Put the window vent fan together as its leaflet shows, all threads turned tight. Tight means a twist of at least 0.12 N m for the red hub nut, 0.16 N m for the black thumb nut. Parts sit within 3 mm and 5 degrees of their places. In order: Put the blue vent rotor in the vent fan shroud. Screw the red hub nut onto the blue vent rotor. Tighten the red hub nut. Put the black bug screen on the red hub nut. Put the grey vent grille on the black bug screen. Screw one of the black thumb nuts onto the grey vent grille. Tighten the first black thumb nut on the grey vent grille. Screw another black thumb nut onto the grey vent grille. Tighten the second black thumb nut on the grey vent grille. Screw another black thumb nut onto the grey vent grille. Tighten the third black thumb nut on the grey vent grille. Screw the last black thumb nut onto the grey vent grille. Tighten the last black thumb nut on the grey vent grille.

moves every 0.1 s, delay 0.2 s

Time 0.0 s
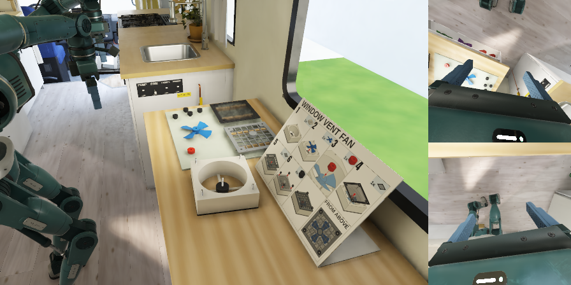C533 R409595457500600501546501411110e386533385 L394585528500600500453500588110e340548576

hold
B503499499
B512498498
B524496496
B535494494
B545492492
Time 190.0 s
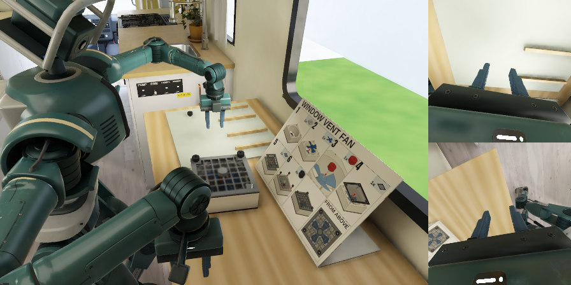C533 R490627334500600503401500485043e431582287 L500645501500600500597500525043e442584544

L475508550500444501500
L475508550500443501500
L476508551500443500500
L476507550500443500500
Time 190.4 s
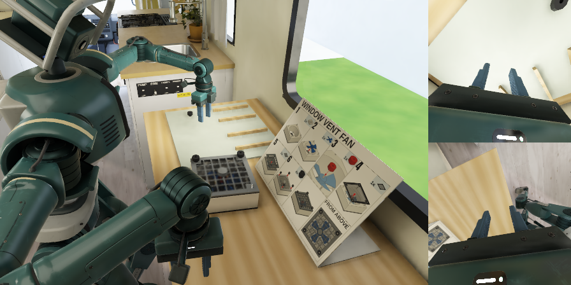C533 R490627334500600503401500485043e431582287 L489648523500600500545500589043e423585552

L477507548500443501500
L479506543500443501500
L482506537501443500500
L485505531501447500500
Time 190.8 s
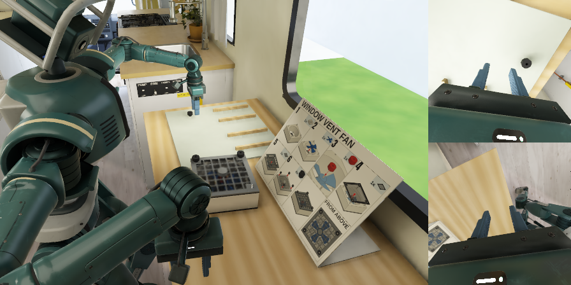C533 R490627334500600503401500485043e431582287 L479651544500600499462501593043e407586555

L489504523500468500500
L492502516500489500500
L496501508
hold
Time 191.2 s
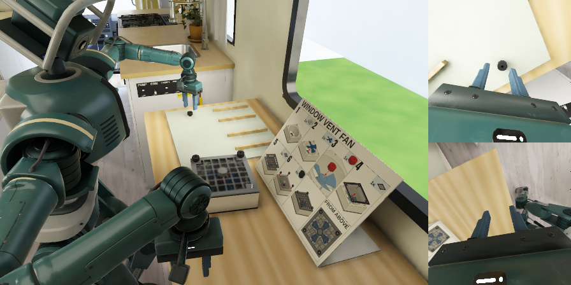C533 R490627334500600503401500485043e431582287 L473653556500600500416500554043e399586555

hold
L500500500500500500500
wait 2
L500506499500500500493
L500513499
L500517499
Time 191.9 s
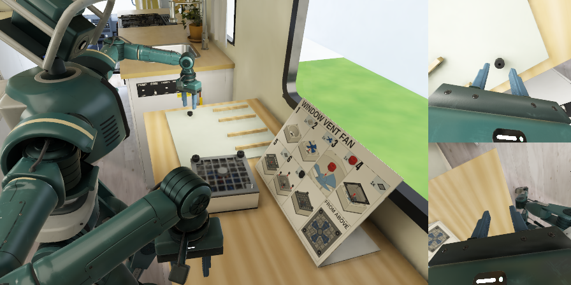C533 R490627334500600503401500485043e431582287 L472653557500600500416500554043e398586554

L500516500
L500513500
L500509500
L500505500
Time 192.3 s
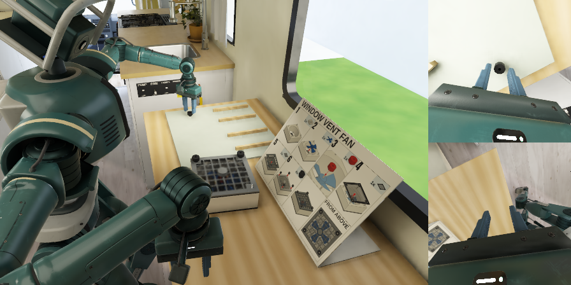C533 R490627334500600503401500485043e431582287 L472659557500600500416500554036e400586555

hold
hold
L500500500500500500482
hold
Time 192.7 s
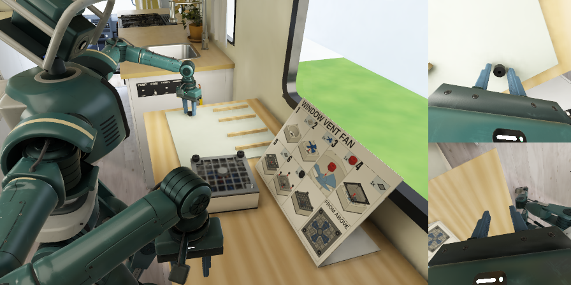C533 R490627334500600503401500485043e431582287 L472662557500600500416500554036e400587555

hold
hold
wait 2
L500490499500500500490
L502480496
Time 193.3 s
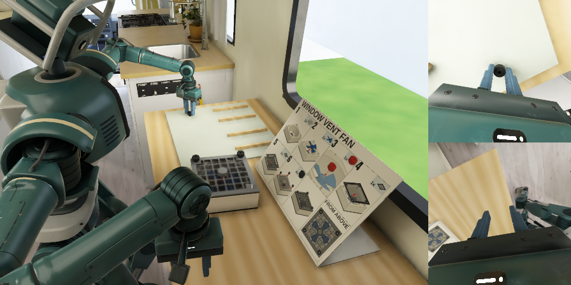C533 R490627334500600503401500485043e431582287 L472662557500600500416500554025e400587555

L506474485500496500500
L511474471500492501500
Re500500501 L518480457500490501500e520496500
L522488448500490500500e528497501
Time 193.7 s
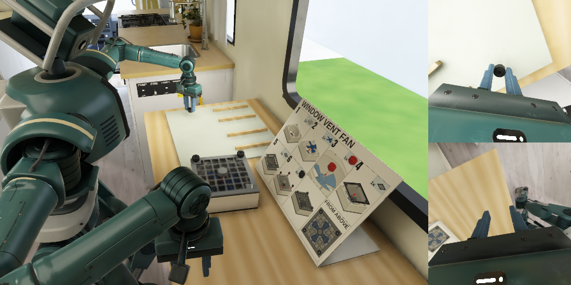C533 R490627334500600503401500485043e431582287 L473657556500600500415500553025e400586555

L523492445500490500500e533498499
L522493444499490500500e538499496
L522492443499490500500e542498493
L522492443499490500500e544498490
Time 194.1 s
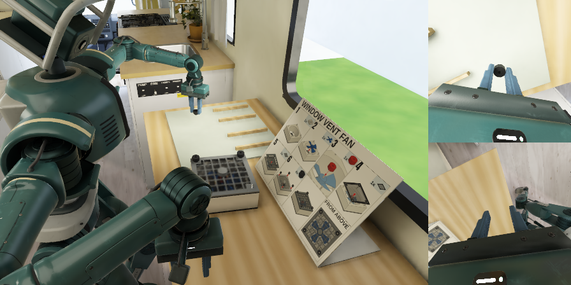C533 R490627333500600503401500485043e431583287 L481649536500600501409500541025e411585554

L523492443500490500500e546497486
L523492444500490500500e548498482
L522491444500490500500e546497479
L522492445499490500500e546496474
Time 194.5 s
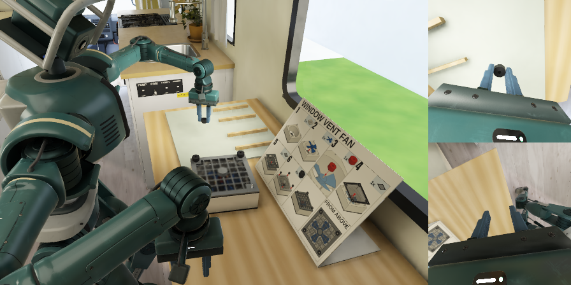C533 R490627334500600503401500485043e431583287 L492645509500600500403500525025e430584550

L523492444499490499500e545497470
L523492444499490499500e544496465
L522493444500490500500
L523494444500490500500
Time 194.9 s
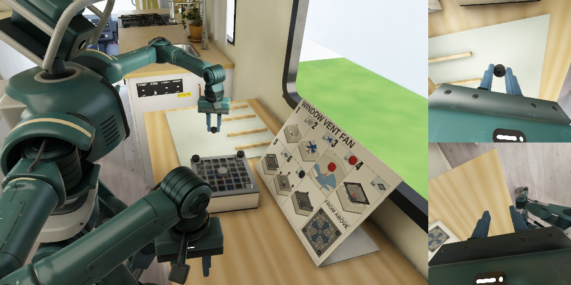C533 R490627334500600503401500485043e431582287 L502642485500600500401500510025e451583539

L523497443500490500500
L523499443499490499500
L523499443499490499500e527499450
L522500444500490499500e523497447
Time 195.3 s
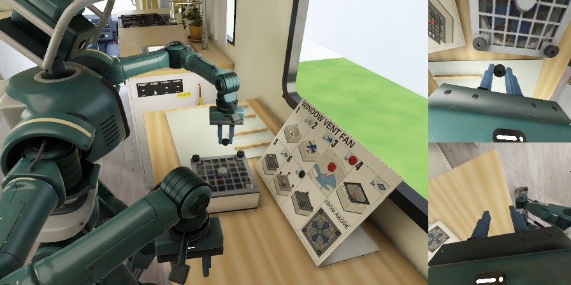C533 R490627334500600503401500485043e431582287 L511639464499600500400499497025e468582520

L521500447500490499500e519498446
L520500451500490499500
L518500458500491499500
L515501466499493500500
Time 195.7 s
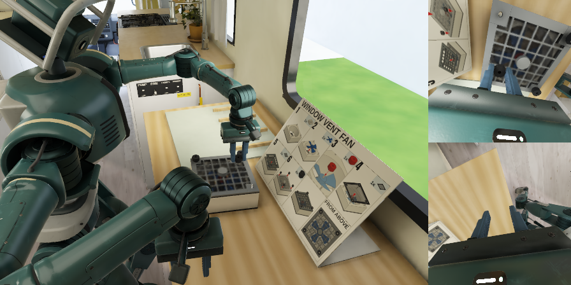C533 R490627334500600503401500485043e431583287 L520639439499600500402499482025e478581497

L511502476499495500500
L507503484500497499500
L504503492
hold
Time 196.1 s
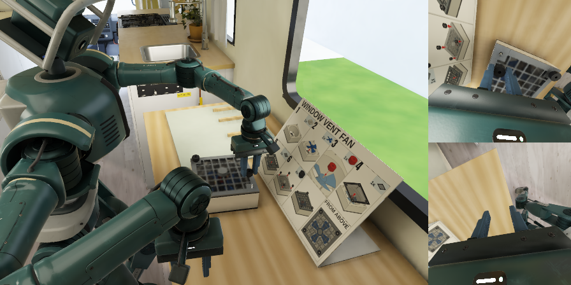C533 R490627333500600503401500485043e431583287 L527639422499600500405499470025e481583479

hold
hold
hold
hold
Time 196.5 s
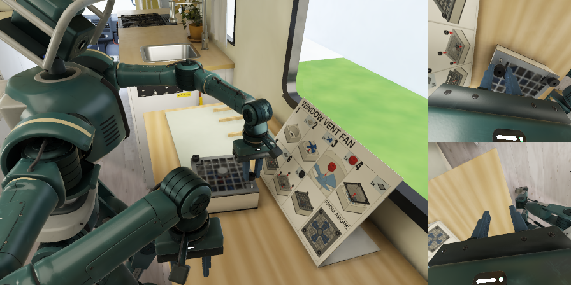C533 R490627334500600503401500485043e431583287 L529640419500600500405500468025e481583477

hold
L500500499
L501501497
L502503495
L502503495
L501503495
L501504496
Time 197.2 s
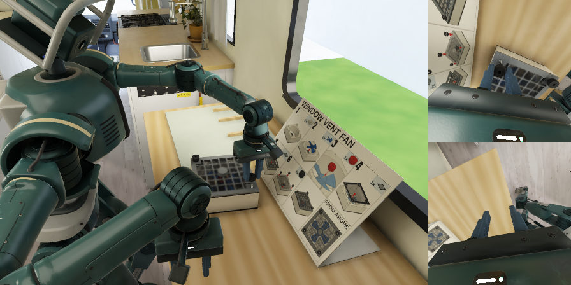C533 R490627334500600503401500485043e431583287 L529641418500600500405500468025e481584475

L501505498
L500505500
L500505500
L500506500
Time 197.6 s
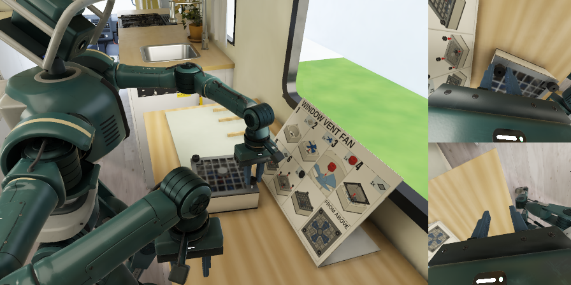C533 R490627334500600503401500485043e431583287 L530642416500600500405500468025e481585473

L500506500
hold
hold
L500502500500523500500
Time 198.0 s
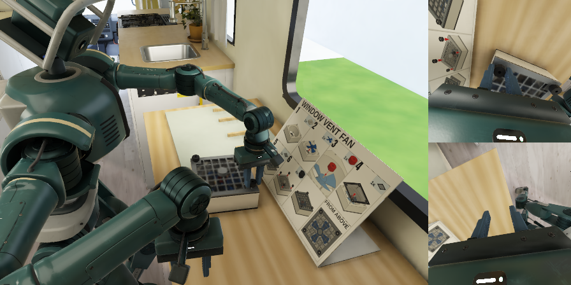C533 R490627334500600503401500485043e431583287 L530645416500600500405500468025e481586473

L500502500500547500500e500499500
L500502500500557500500
L500502500500559500500
L500502500500559500500e500499500
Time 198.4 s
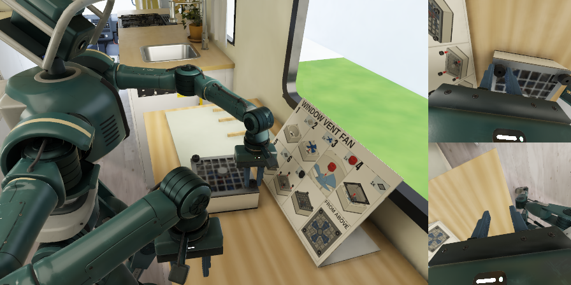C533 R490627334500600503401500485043e431583287 L530645416500600500400500501025e481586473

L500502500500559500500
L500502500500558500500
L500502500500559499500
L500502500500559499500e500500502
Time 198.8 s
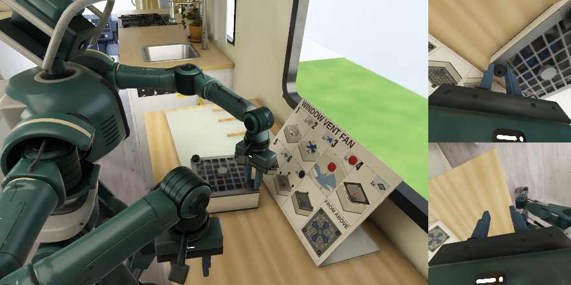C533 R490627334500600503401501485043e431583287 L530645416500600500436500577025e481586473

L500502500500559500500
L500502500500559500500
L500502500500558500500
L500502500500558500500e500500500
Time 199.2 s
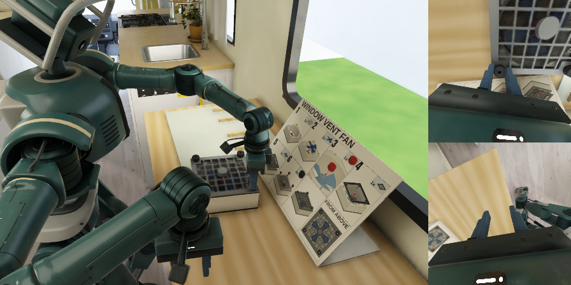C533 R490627334500600503401500485043e431583287 L530645417500600500506500600025e481586473

L500502500500559499500
L500502500500559499500
L500502500500559499500e501499501
Re499500501 L500502500501558499500
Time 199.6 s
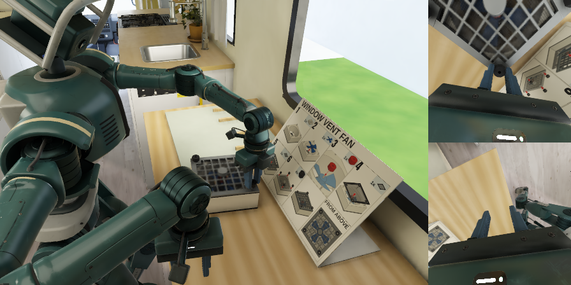C533 R490627334500600503401500485043e431582287 L530645417500600500579500561025e481586473

L500502500501558499500
L500502500500559499500
L500502500500558500500
L500502500500558499500
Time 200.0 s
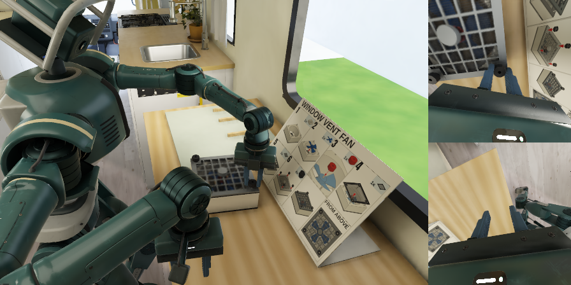C533 R490627334500600503401500485043e431582287 L530645417500600500595500469025e481586474

L500502500500558499500e501499500
L500502500500558500500
L500502500500558500500
L500502500500559499500
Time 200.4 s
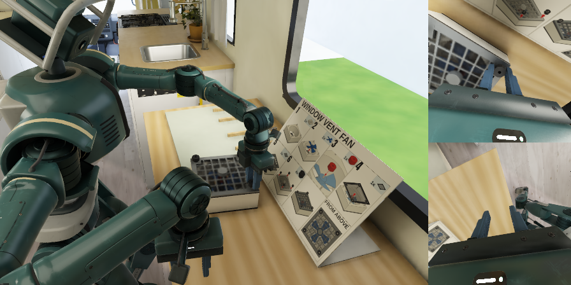C533 R490627334500600503401500485043e431582287 L530645417500600500548499412025e481586473

L500502500500555500500e499499501
L500502500500540500500
L500502500500523500510
L500502500500510500500
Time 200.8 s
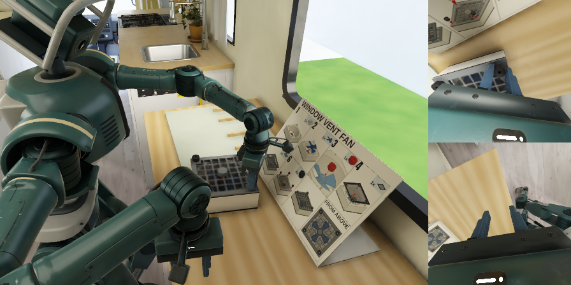C533 R490627334500600503401500485043e431582287 L530645416500600499456499410025e481587473

hold
hold
hold
hold
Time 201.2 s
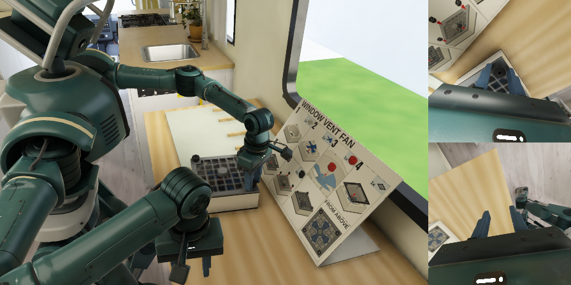C533 R490627334500600503401500485043e431581287 L530646416500600499438500422035e481587473

L500499500500475500500
L500500500500450500500
L500500500500440500500e500497501
L500500500500440500500
L500499500500439500500
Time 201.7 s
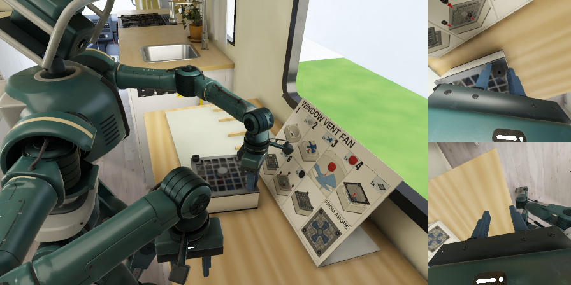C533 R490627334500600503401500485043e431581287 L530645416500600499469500405035e481587473

L500500500500439501500
L500501501499439501500e500500501
L500501500500439500500
L500500500500440500500
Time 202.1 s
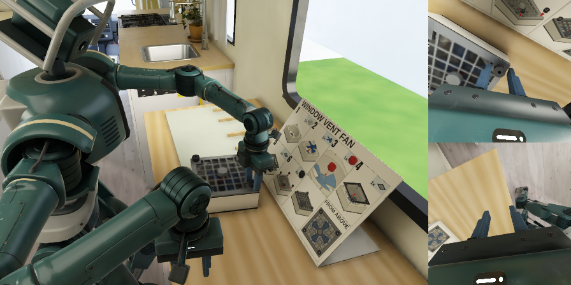C533 R490627334500600503401500485043e431583287 L530645416501600500555500417035e481587473

L499500499500440500500e499499501
L500500500500440500500
L500500500500440500500
L500500500499439501500e500498500
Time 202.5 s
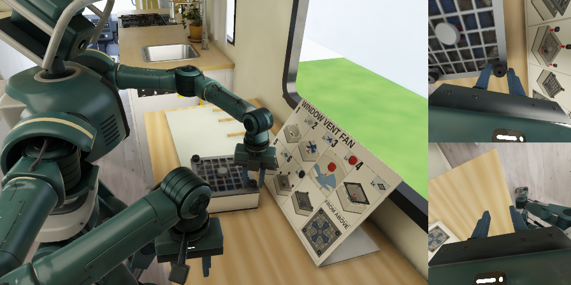C533 R490627334500600503401500485043e431582287 L530646416501600500600499492035e481587474

L500500500499439501500
L500500501500439500500
L500500500500440500500
L500500500500440500500e500499500
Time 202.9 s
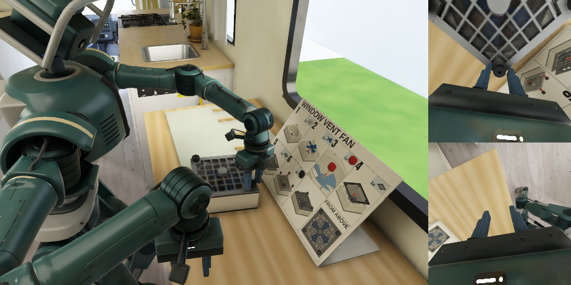C533 R490627334500600503401500485043e431581287 L530645416500600500568500573035e481586473

L500500500500440501500
L500500500500439500500
L500500500500439500500e500497500
L500500500499440500500
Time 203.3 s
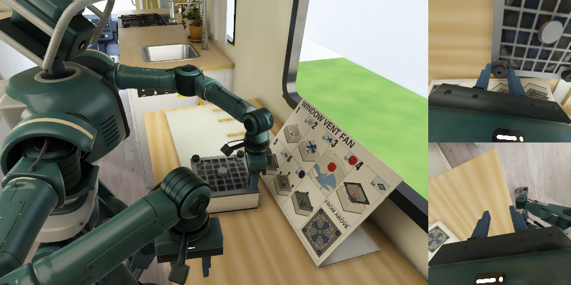C533 R490627334500600503401500485043e431582287 L530646417500600500486500599035e481586473

L500499500499444500483
L500500500500464500500
hold
L500501500500498500500
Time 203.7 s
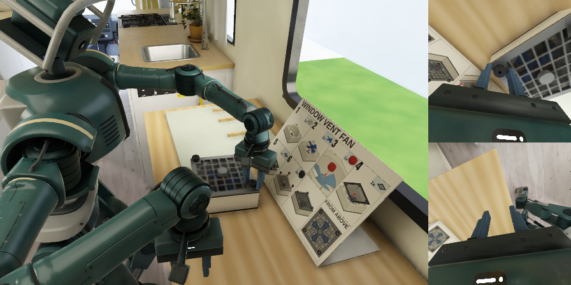C533 R490627334500600503401500485043e431582287 L530645417500600500415500553030e481586473

L500501500500504500500
L500501500500525500500
L500501500500548500490e500500500
L500501500500559500500
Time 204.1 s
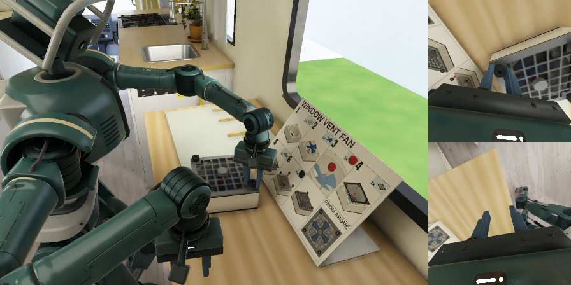C533 R490627334500600503401500485043e431582287 L530645417500600500409500543025e481586473

L500501500500560500500
L500501500500560500500e500498500
L500501500500561500500
L500501500500561499500
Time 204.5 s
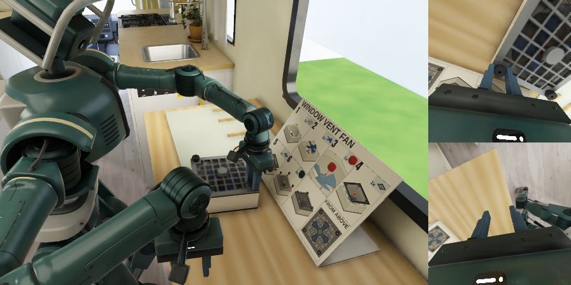C533 R490627334500600503401500485043e431582287 L530645417500600500457500590024e481587473

L500501500500560499500
L500501500500560500500e499499501
L500501500501561500500
L500501500501561499500
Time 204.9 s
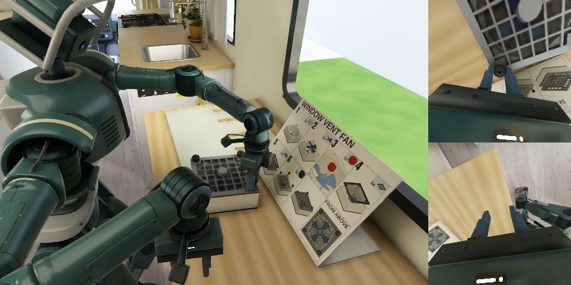C533 R490627334500600503401500485043e431582287 L530645416500600500554500584024e481587473

L500501500500560499500
L500501500500560499500e500500502
L500501500500561499500
L500501500500561499500
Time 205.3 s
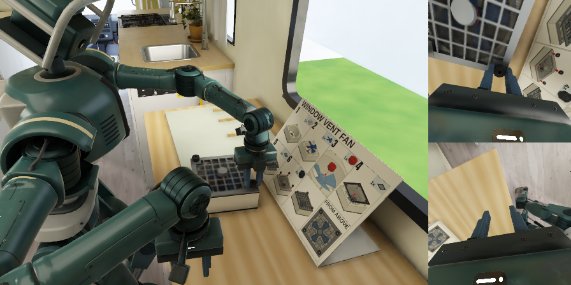C533 R490627334500600503401500485043e431582287 L530645416500600500599500511024e481587473

L500501500500561499500e501499500
L500501500500561499500
L500501500500561499500
L500501500500561499500e500498502
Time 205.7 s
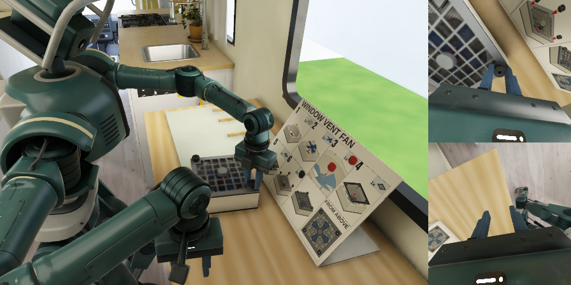C533 R490627334500600503401500485043e431582287 L530645416500600500570500429024e481587473

L500501500500560499500
L500501500500560500500
L500501500500556500511
L500501500500536500500
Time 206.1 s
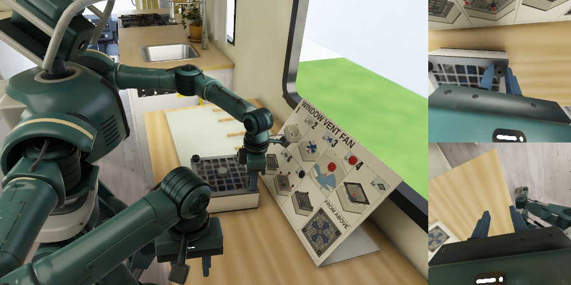C533 R490627334500600503401500485043e431582287 L530646417500600500487500401024e481586473

L500501500500514500500
hold
hold
hold
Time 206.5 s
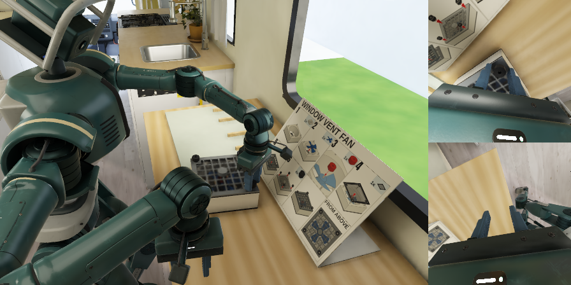C533 R490627334500600503401500485043e431582287 L530646417500600500438500422035e481587473

L501500500500475500500e499497501
L500500500500450500500
L500499500500440500500
L500500500500440500500e500499500
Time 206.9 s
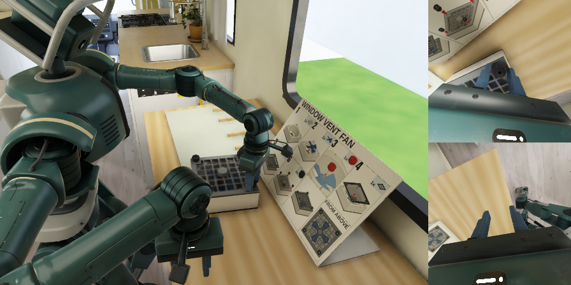C533 R490627334500600503401500485043e431582287 L530646417500600500459500409035e481587473

L500500500500439500500
L500500500499439500500
L500500500499440500500e501498500
L500500500500440501500
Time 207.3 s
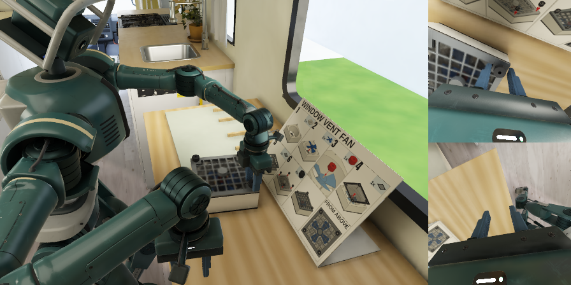C533 R490627334500600503401500485043e431582287 L530646416501600500546500411035e481587473

L500500499500439501500
L500500500500439500500
L500500500500440500500e499498501
L500500500499440500500
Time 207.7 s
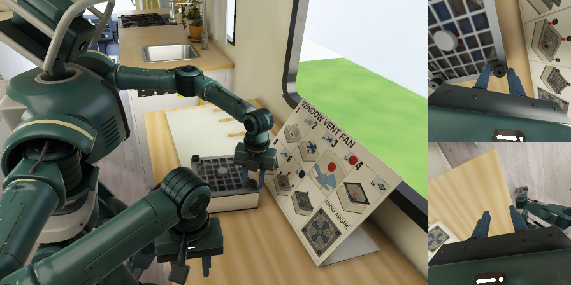C533 R490627333500600503401500485043e431583287 L530646416500600500598500481035e481587473

L500500500500439500500
L500501500500439501500e500501498
L500500500500440501500
L500500500500440500500
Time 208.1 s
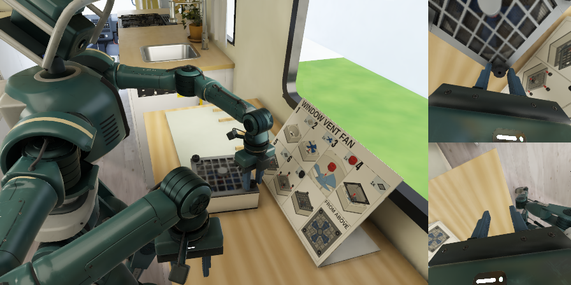C533 R490627334500600503401500485043e431582287 L530646417501600500583499556035e481587473

L500500500500440500500e500497500
L500500500500440500500
L500499500499439500500
L500500500499440500500
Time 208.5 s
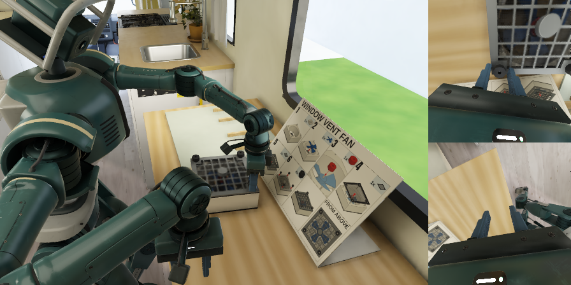C533 R490627334500600503401500485043e431582287 L530646417500600500497500600035e481587473

L500500500500440500500e500498500
L499500500500444500483
L500500500500464500500
hold
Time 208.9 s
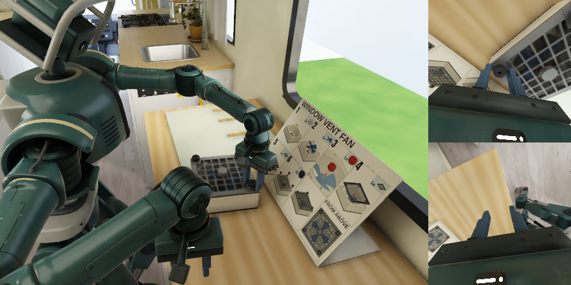C533 R490627334500600503401500485043e431583287 L530646417500600500427500568035e481586473

hold
L500500500500504500500
L500500500500525500500
L500500500500548500490
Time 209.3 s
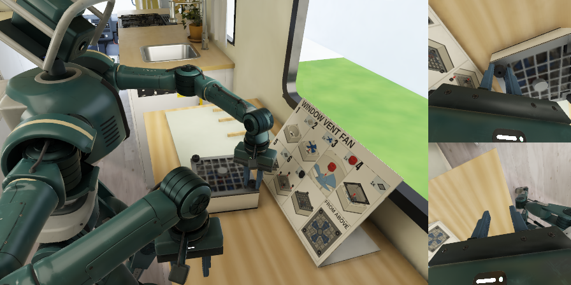C533 R490627334500600503401500485043e431583287 L530646416500600500410500543024e481586473

L500500500500558500500e500497500
L500500500500560500500
L500500500500560500500
L501500500500561499500
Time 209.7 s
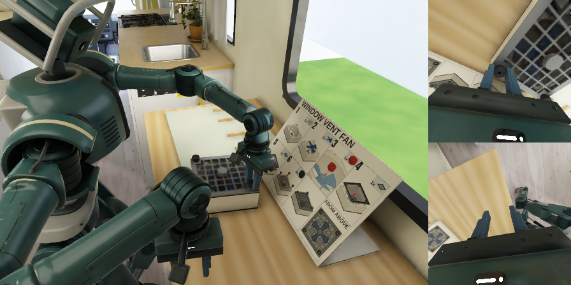C533 R490627334500600503401500485043e431583287 L530646416500600500457500590024e481586473

L501500500500561499500e500500500
L501500500500561499500
L501500500500561499500
L500500500501560499500e501498499
